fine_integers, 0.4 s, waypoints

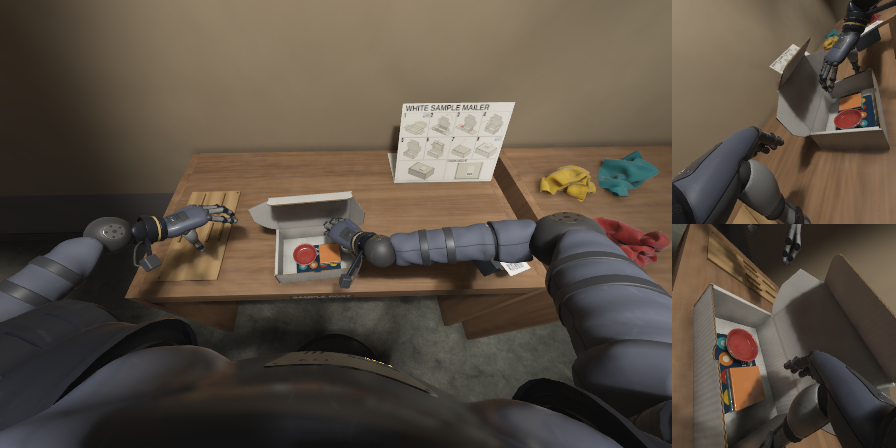R 447 42 96, 30 1 -95, 50 85 17, 96, tips 13 -14 122, 21 104 125, 4 107 125, -13 107 121, -28 104 102. L 390 388 170, 21 -16 -97, -78 57 -26, 96, tips 15 13 123, 21 -104 125, 4 -106 125, -13 -106 122, -28 -102 103. Base. Head 8 57. Camera 117 10 721, 54 8 -84, 14 -99 0
44726,4182,9559,7869,27384,1384,9600,1271,-1369,12231,2123,10445,12467,424,10663,12518,-1286,10660,12141,-2796,10447,10215,38968,38751,16952,-13666,26755,-3603,9600,1532,1256,12282,2086,-10386,12484,423,-10580,12493,-1273,-10633,12184,-2776,-10220,10342,0,0,0,1406,10005

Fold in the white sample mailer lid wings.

44829,3905,8298,7894,27380,1382,9600,1680,-1133,12342,2123,10571,12452,392,10699,12463,-1288,10646,12144,-2817,10471,10178,46129,37047,16435,-13654,26756,-3512,9600,1583,1247,12275,2051,-10513,12417,427,-10596,12491,-1279,-10648,12180,-2761,-10440,10238,-5,2,-2,1413,10002
